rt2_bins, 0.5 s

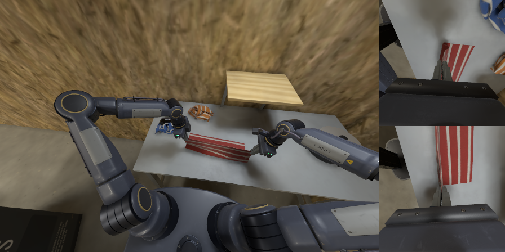R 387 -275 131, 2 23 -97, 100 -8 1, 2. L 421 82 130, -2 -22 -97, 100 -8 -1, 2. Base. Head 8 52. Camera 47 10 729, 61 9 -79, 14 -99 0

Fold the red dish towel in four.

0 108 130 121 130 130 128 255 107 129 121 128 128 128 255 128 128 128 128 128
